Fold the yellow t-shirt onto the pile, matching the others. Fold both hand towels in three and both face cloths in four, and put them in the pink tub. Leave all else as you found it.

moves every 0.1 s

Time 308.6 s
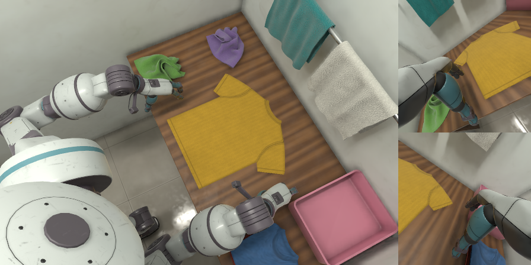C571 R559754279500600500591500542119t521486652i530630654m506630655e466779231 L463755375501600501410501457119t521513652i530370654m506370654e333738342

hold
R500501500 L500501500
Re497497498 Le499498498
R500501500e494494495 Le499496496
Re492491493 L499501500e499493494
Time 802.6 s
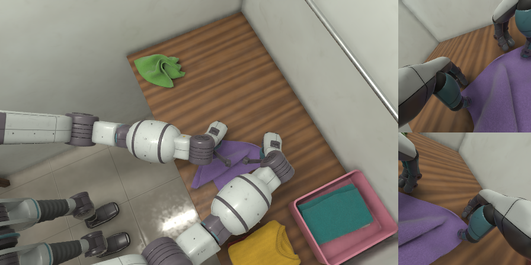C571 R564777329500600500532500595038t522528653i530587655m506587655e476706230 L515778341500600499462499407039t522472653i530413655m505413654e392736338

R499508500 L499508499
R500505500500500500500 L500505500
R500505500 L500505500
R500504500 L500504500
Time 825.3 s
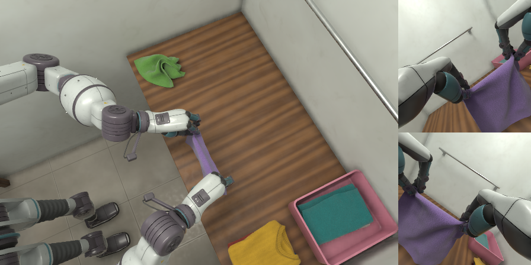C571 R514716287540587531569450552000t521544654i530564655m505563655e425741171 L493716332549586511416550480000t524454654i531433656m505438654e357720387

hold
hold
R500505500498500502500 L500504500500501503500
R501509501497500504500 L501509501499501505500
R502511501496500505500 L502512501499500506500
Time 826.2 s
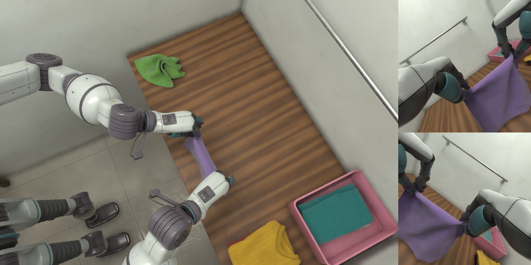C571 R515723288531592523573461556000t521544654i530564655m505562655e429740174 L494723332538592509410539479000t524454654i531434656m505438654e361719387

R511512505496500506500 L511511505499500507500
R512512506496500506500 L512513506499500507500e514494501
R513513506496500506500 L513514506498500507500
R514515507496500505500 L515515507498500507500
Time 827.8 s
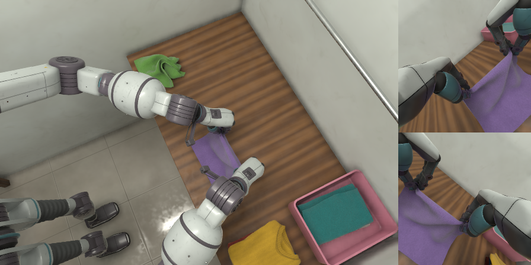C571 R540748299508600506580490560000t521544654i530564655m505562654e449733196 L519748344510600502403510477000t524455654i531434656m505439654e384715381

R514512507499500501500 L514512507499500501500
R514511507499500501500 L514512507499500501500
R513510506 L513511507500500501500
R508507503 L508507504
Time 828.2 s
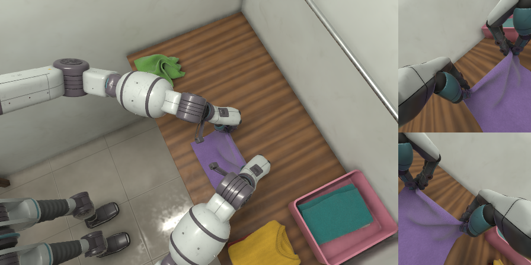C571 R547754303505600504580493560000t521544654i530564655m505562654e452732200 L526754347507600502403507477000t524455654i531434656m505439654e388715378

hold
hold
hold
hold
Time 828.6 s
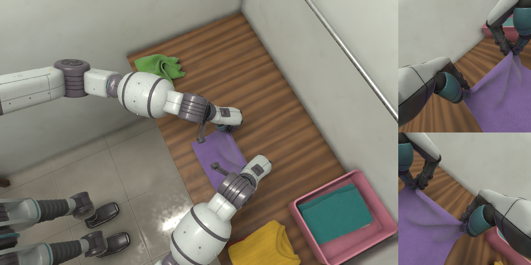C571 R547754303506600504580493560000t521544654i530564655m505562654e452732200 L526754347507600502403507477000t524455654i531434656m505439654e388715378

hold
R497502498501500498500 L496502498501500498500
R493503496503499496500 L491503496501500495500
R489505495504499495500 L487505495501500494500
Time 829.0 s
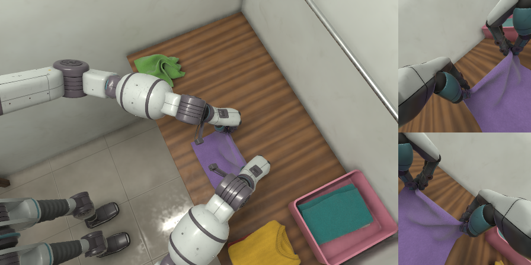C571 R546755302508599506579489560000t521544654i530564655m505562654e450733198 L525756347510599503403510477000t524455654i531434656m505439654e386716378

R489505494504500495500 L488504495501500493500
R489507494504500495500 L487506495502499493500e480509502
R488509495505499494500 L487509494502499493500
R487509494505499494500 L486510494502500493500
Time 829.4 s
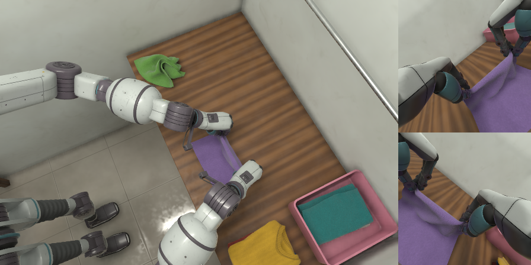C571 R542758300516598513577479560000t521544654i530564655m505562654e442738192 L520758345520598505405521476000t524454654i531434656m505439654e377721379

R486510493505499494500 L485511493502500492500
R486512493505499493500 L485511493502499492500
R486514493505500493500 L485514493502499492500
R486515493505500494500m502489494 L485515493502500492500
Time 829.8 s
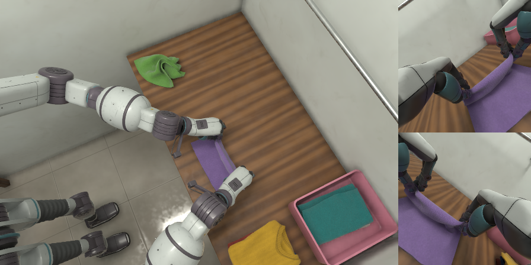C571 R536762298525595520574468559000t521544654i530564655m505562655e431742185 L514762342531595508408532476000t524454654i531434656m505439654e367727376

R487516494505499494500 L485516493502500492500
R488517494505499494500 L487516494502499493500
R488517494505500495500 L488517494502499493500
R489518495504500495500 L488518494502500493500
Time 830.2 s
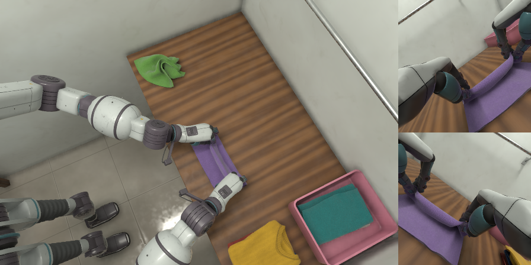C571 R532768296532591526571459557000t521544654i530564656m506562655e421745180 L509768340539591511412541476000t524454654i531434656m505438654e356733372

R490518496504499495500 L489518495501500494500e481511489
R493512497 L493512497e489506493
Le496502497
hold
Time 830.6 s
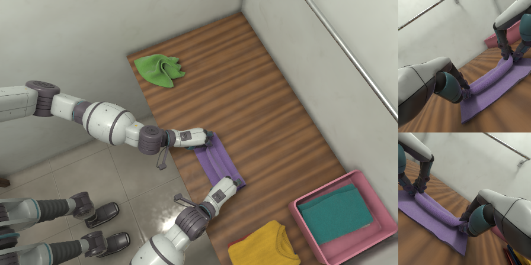C571 R528773294536588530568453556000t521544654i530565656m506562655e415746178 L506774338545588512415547477000t524454654i531433656m505438654e351736369

hold
hold
hold
R501499500 L501499501
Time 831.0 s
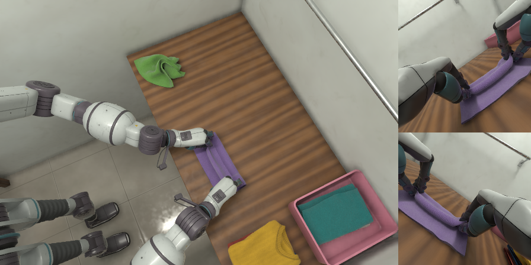C571 R528773294536588530568453556000t521544654i530565656m506562655e415746178 L506774338545588512415547477000t524454654i531433656m505438654e351736369

hold
hold
hold
R500500500 L500500500
hold
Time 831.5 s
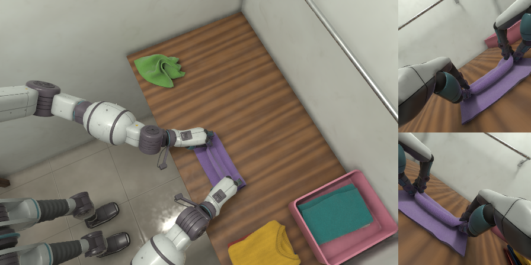C571 R529773294536588530568453556000t521544654i530565656m506562655e415746178 L506774338545588512415547477000t524454654i531433656m505438654e351736369

R503496502499500501500 L503496501500500501500
R507489504497500503500 L507489504500500504500
R511483505496500505500 L511483506499500506500
R513483505495500506500 L512484507498500507500
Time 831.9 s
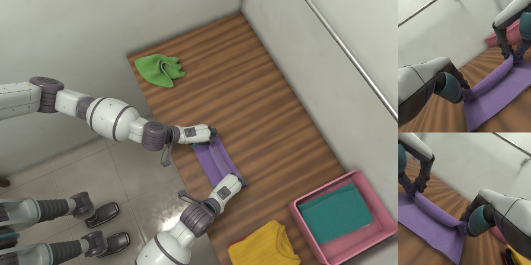C571 R532769296532591526571459558000t521544654i530564656m506562655e421745180 L509769340540591511412542476000t524454654i531434656m505438654e356733371

R514484506495500506500 L513485507498500508500
R515484507495500506500 L515484507498500508500e527483513
R516484508495500507500 L516484508498500508500
R517485509494500507500 L517486509498500509500
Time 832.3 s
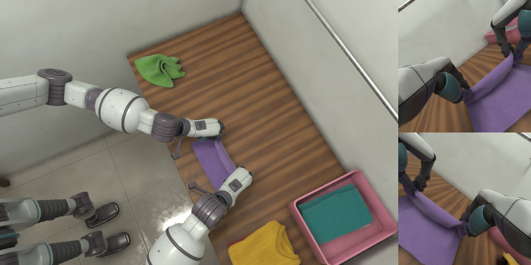C571 R538762298523595519574470560000t521544654i530564655m506562655e433741185 L515763343530595508408531475000t524454654i531434656m505439654e367727376

R518487509494500507500 L518488509497500509500
R519490509494500507500 L519489509497500509500
R519492509495500507500 L518492509498500508500
R518494508495500506500 L518494509498500508500
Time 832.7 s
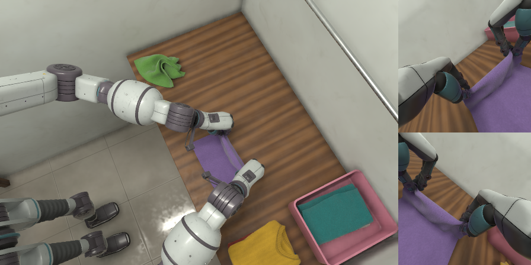C571 R545759302514598511576482562000t521544654i530564655m506562655e445736193 L522759346518598505405518474000t524454654i531434656m505439654e378721377

R517496508495500506500 L518496509498500507500
R518496509496500505500 L518496509499500507500e526485500
R512498506 L511499505
R501502499500500499500 L500502501500500499500
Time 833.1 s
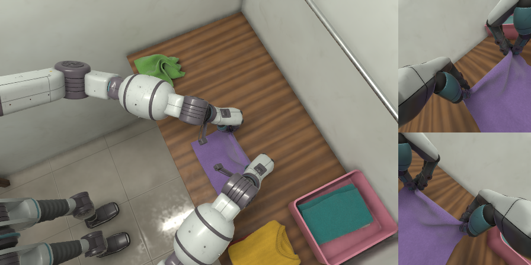C571 R551758305508599507577490563000t521544654i530564655m506562655e453731200 L528758349510599503404510474000t524454654i531434656m505439654e388716377

R491505494503500496500 L490505496501500495500
R487504493504500494500e484509482 L487504495502500493500
R487504493505500494500 L487505494502500493500
R488508494505500494500 L487508494502500493500
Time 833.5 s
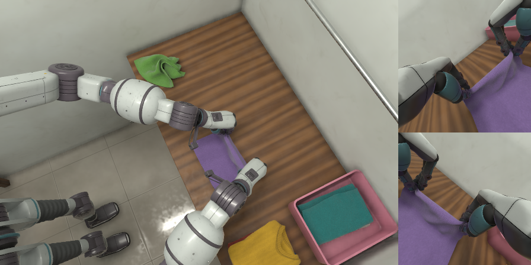C571 R546760302516598513576480562000t521544654i530564655m506562655e447734194 L523760347519598505406520474000t524454654i531434656m505439654e381720377

R488512493505500494500 L487511494502501492500
R487511493505500494500 L486512495502501492500
R487511493505500494500 L486512494502500492500
R486513493505500494500 L486513494502500492500
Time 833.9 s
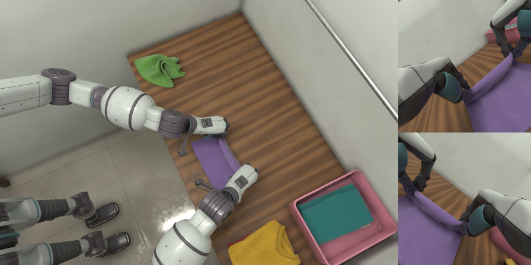C571 R542764300523596519574470560000t521544654i530564655m506562655e438739188 L519764345529596507408530475000t524454654i531434656m505439654e371726376

R487514492505500494500 L486514495502500492500
R488515493505500494500 L487515495502500493500
R489516494505500494500 L488516495502500493500e480512492
R489517495504500495500 L488517495502500494500
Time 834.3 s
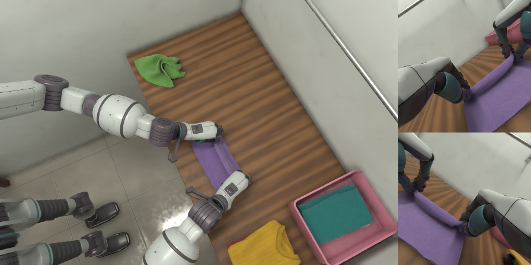C571 R536771297532591526571459557000t521544654i530564656m506562655e427743183 L513771342540591510412541476000t524454654i531433656m505439654e361731372

R492513496503500496500 L490514497502500495500
R496506497
hold
hold
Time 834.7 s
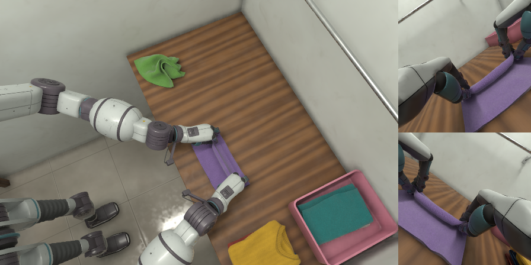C571 R535773297534590528570456557000t521544654i530565656m506562655e422745182 L512773342543590512413544477000t524454654i531433656m505438654e357734370

R500502500 L500502500
R498501499499500501500t503531488i498478491m501491495 L498501499500500501500t501469487i498524490m501506496
R495500497498500502500t502515494i499497498m500502498 L494500498499500502500t499486494i499509496m501496499
R493499496498500503500t500497498i499510499m500513500 L492499497499500504500t498504498i500490499m500487500
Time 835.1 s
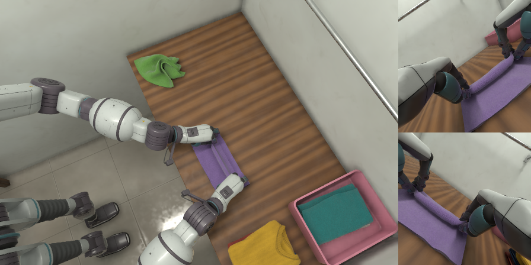C571 R534773296533591527570458557000t522545654i531565656m506563655e422745181 L511774341541590511413543476000t524454654i530433656m506437654e357734370

R491500496498500503500t500490500i499514500m500513500 L491500496499500504500t498511500i500485500m500487500
R491499495497500503500t500487500i500519500m500517500 L492499495499500504500t498513500i500481500m500483501
R491500495497500503500t500490501i500511499m500510500 L491500494499500505500i500490499m500489501
R492499496497500504500t500497500i500503499m500505500 L491500495499500505500t500504500i500499499m500495501
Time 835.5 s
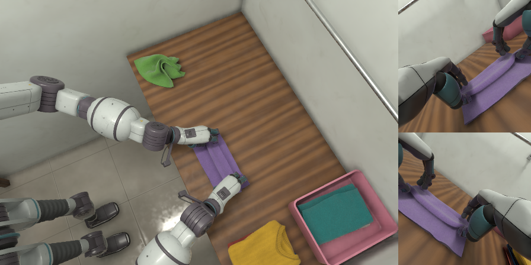C571 R529773294528593523572464559029t521534653i530584655m506582654e422744179 L506774339535593510410536476029t521466653i530416655m506418654e356733372

R491500496497500504500 L491500495499500505500t500500501
R491500496497500504500t500501500i500498500 L491500495498500505500t500499500i500503500
R490501496497500504500 L491500495498500505500
R490501496496499505500 L491501495499500505500e502495506
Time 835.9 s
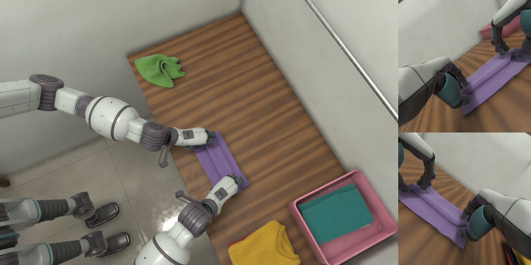C571 R525774292523596519574470560027t522534653i530581654m506582654e422744178 L502774337528596508408529475026t522465653i530419655m506418655e356732373

R490502495496499505500 L491501496499500506500e503495506
R491501495496500504500 L491501496498500506500e502496504
R490502495497500504500 L490503494498500506500e501498503
R490500496497500505500 L490501494499500505500
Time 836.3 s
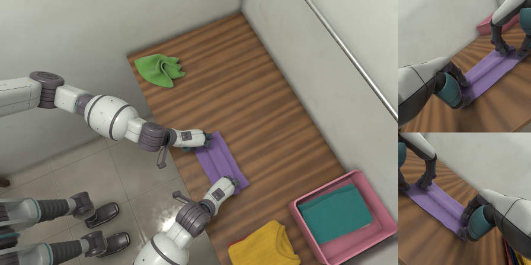C571 R521774289517598514576478562027t522534653i530581654m506582654e423743176 L498775335521598506406521474026t522465653i530419655m506418655e357730375

R489501495496500505500 L489501494499500505500
R489500494496500504500 L489500494499500505500
R487501493497500504500 L487501493498500506500
R486501493497500504500 L486500493498500506500
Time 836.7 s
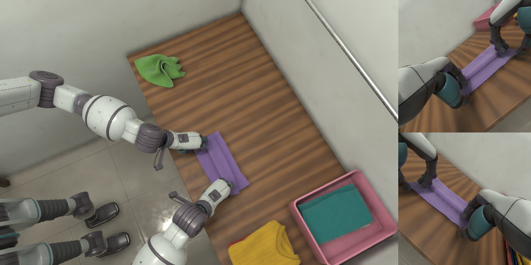C571 R515775287511599509577486563027t522534653i530581654m506582654e422743175 L492775332513599503404514474026t522465653i530419655m506418655e356730375

R486501493497500504500 L486500493499500505500
R487500494497500503500 L487500493499500504500
R488500494498500502500 L489500494
R490497494 L490497495
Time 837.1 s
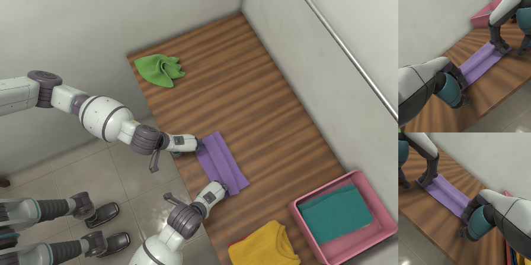C571 R510775284507600506577491563027t522534653i530581654m506582654e421743172 L487775329509600502404509474026t521465653i530419655m506418655e355730376

R491494495501500500500 L491494496500500499500
R492490496502500498500 L492490496501500498500
R492488496502500497500 L492489496501500497500
R495490497502500498500 L494490497501500497500e494498504
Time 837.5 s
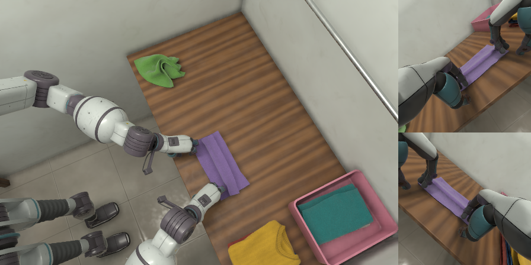C571 R506770282511599508577487563027t522534653i530581654m506582654e418742169 L483771327513599503404513474026t521465653i530419655m506418655e351731376

R498495499501500499500
hold
hold
hold
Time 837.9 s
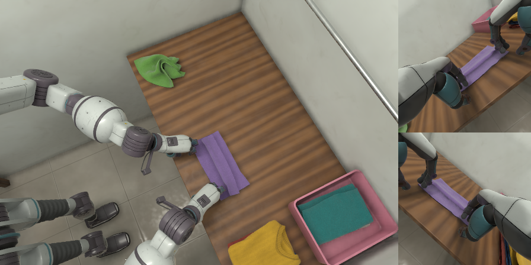C571 R506770282511599509577486562027t522534653i530581654m506582654e417742168 L483771327513599504404514474026t521465653i530419655m506418655e351730377

hold
R499500500
R499501500 L500500499
hold
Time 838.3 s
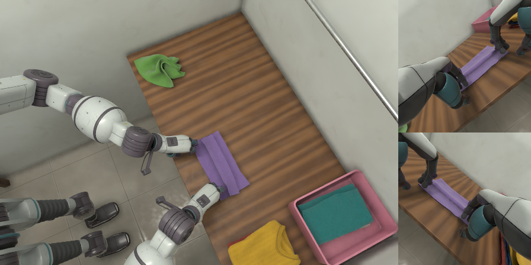C571 R506770282511599509577486562027t522534653i530581654m506582654e417742168 L483770327513599504404514474026t521465653i530419655m506418655e351730377

hold
hold
R505497504499500501500t500498500i500502500m500502500 L506497501500501501500t500502500i500498500m500498500
R509494509499499502500t500494500i500506500m500506500 L513495503499502502500t500506500i500494500m500495500
R512494513498499502500t500491500i500509500m500509500 L518494505499502502500t500509500i500491500m500492500
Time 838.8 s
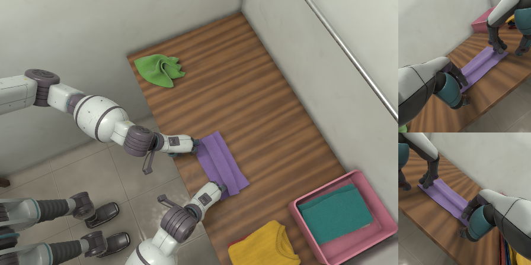C571 R508769284510599508577487563031t521532653i530583654m506584654e420742170 L485769327512599503404513475030t521467653i530417655m506417655e354730377

R512496513498499502500t500489500i500511500m500511500 L518496505499502503500t500511500i500489500m500490500
R513496513498499502500t500489500i500511500m500511500 L517496505499502503500t500511500i500489500m500489500
R514496511498499503500t500489500i500511500m500511500 L518496506500502503500t500511500i500489500m500489500
R515497511498499503500t500490500i500509500m500509500 L518498506500502503500t500510500i500490500m500490500
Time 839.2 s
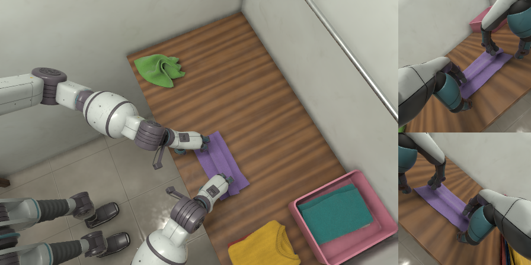C571 R512768288507600505576491564054t521521653i530595654m506596654e427741177 L492768329508600502403509477053t521479653i530405655m506405655e361728377

R516498511498499502500i500506500 L520499506499502503500t500507500
R517500511498499502500 L520499508499502503500e519492503
R518501510498499502500 L520500509499501503500e519491502
R519502510499499502500 L521502510e518493500
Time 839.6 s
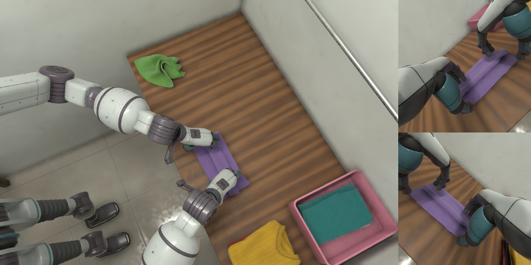C571 R520767293502600502575497566070t521513653i530603654m506603654e435740184 L501768333503600501402503480069t521487653i530397655m506397655e370724378

R520504509499500501500 L522504510500500501500e517495497
R518508508499500501500 L519507509500501502500
R514507507 L516507507
R508509504500500501500 L509509504
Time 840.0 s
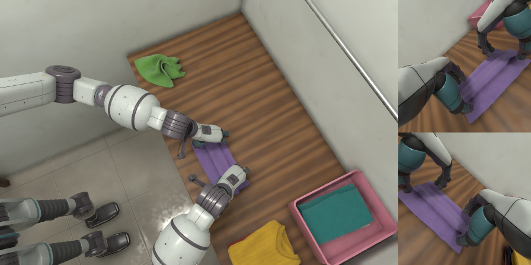C571 R528770297501600500575499566070t521513653i530603654m506603654e440738190 L509770336501600500402501481070t521487653i530397655m506397655e377723376

R502511501 L502512501500499500500
R498513499 L498513499
R495514497 L495514498500500500500
R493510496 L493511497
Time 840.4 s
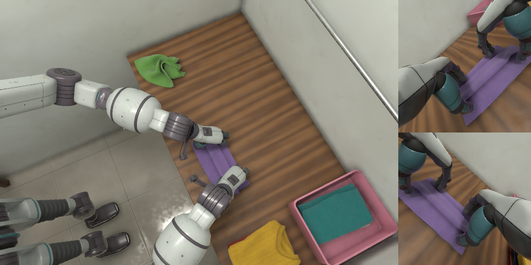C571 R527775297500600500575500566070t521513653i530603654m506603654e439739190 L509776336500600500402500480070t521487653i530397655m506397655e376724374

R494504497 L494504497
R494501497 L494501497
R493502497 L493502497
R492501496 L492502497
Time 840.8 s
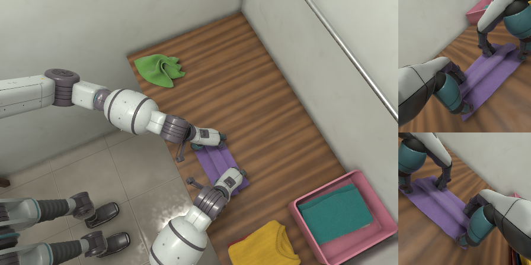C571 R524777295500600500575500566070t521513653i530603654m506603654e436740188 L506777335500600500402500481070t521487653i530397655m506397655e374725374

R491500496 L491500496
R491500496 L490500495
R490500496 L491500495
R491500496 L491500496
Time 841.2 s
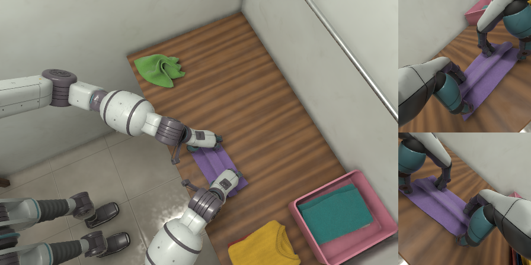C571 R521777294500600501575500566070t521513653i530603654m506603654e434740185 L502777333500600500402500481070t521487653i530396655m506397655e371726375

R491500496 L491500496
R491500496 L490500495
R491500495 L491500496
R494501497 L495500498
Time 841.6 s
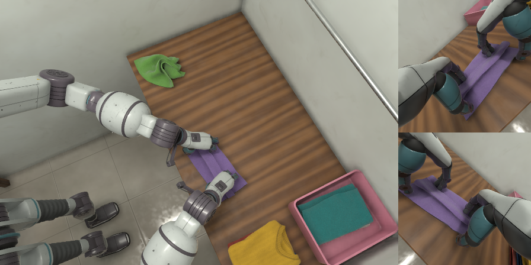C571 R517777292500600501575500566070t521513653i530603654m506603654e431741183 L499777332500600500402501481070t521487653i530396655m506397655e368727375

R498500499
L500500500
hold
hold
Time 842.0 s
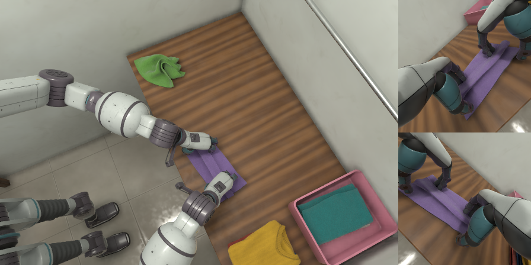C571 R516777292500600500575500566070t521513653i530603654m506603654e431741182 L498777331500600500402500481070t521487653i530396655m506397655e367727375

hold
L500499499
R499500499 L499498499
R497500498 L497498498
R495500497 L494499497e497499503
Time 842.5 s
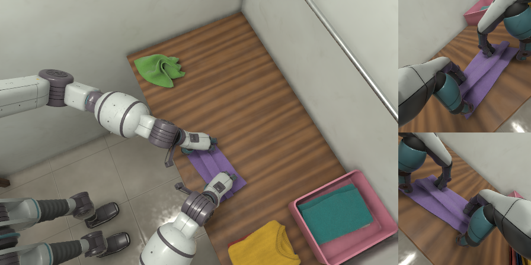C571 R515777291500600500575500566070t521513653i530603654m506603654e431741182 L497776331500600500402500481070t521487653i530396655m506397655e367727375

R494500496 L492500495e496500503
R494500496 L492500495
R494500496 L492500494
R494500496 L492499495
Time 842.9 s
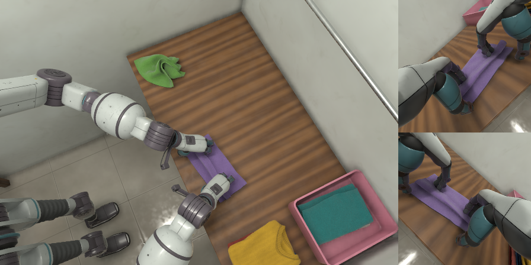C571 R513776289500600500575500566070t521513653i530603654m506603654e429742180 L494776328500600500402500481070t521487653i530396655m506397655e365728376

R494500496 L492500495
R494500497 L493500496
L496500497
L498500499
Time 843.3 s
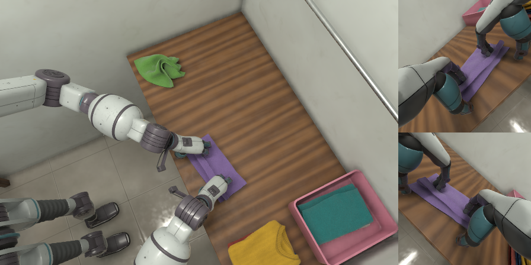C571 R511776288500600500575500566070t521513653i530603654m506603654e427742178 L491776327500600500402500481070t521487653i530396655m506397655e363728376

hold
hold
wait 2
R497500498 L497500498
R495500496 L495500497
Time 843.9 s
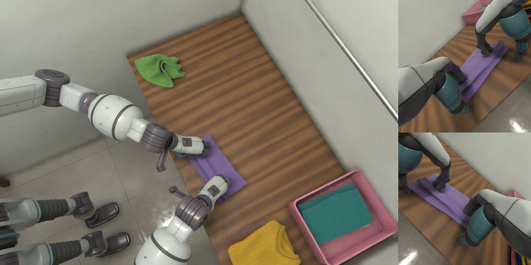C571 R511776288500600500575500566070t521513653i530603654m506603654e427742178 L491776327500600500402500481070t521487653i530396655m506397655e363728376

R493500495 L493500495
R493500496 L492500495
R493500496 L491500495
R494500495 L492500495
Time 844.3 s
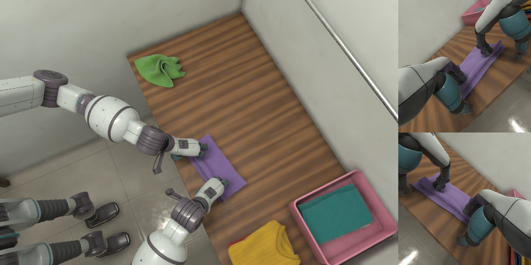C571 R508776286500600501575500566070t521513653i530603654m506603654e425742176 L488776325500600500402500481070t521487653i530396655m506397655e360729375

R494499495 L492499495
R493499495 L492498495
R493497496 L492497495
R493496496 L492497495
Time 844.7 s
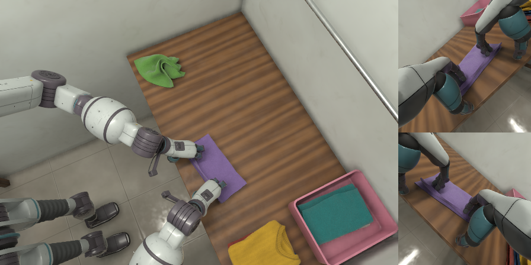C571 R505776284500600501575500566070t521513653i530603654m506603654e423742173 L484775323500600501402500481070t521487653i530396655m506397655e358730375

R494495497 L493495496
R495495497 L495493497
R498496499 L498495498e500497503
hold
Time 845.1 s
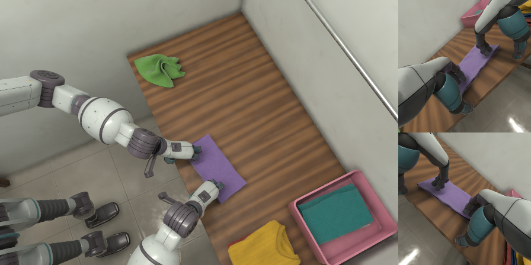C571 R503774283500600501575500566070t521513653i530603654m506603654e422742172 L482773321500600500402500481070t521487653i530396655m506397655e357730376

R500500500 L500500500
hold
L501499500499501500500t500496500i500501500m500502500
R499498497502501497500 L505496498499504499500t500493500i500505500m500506500
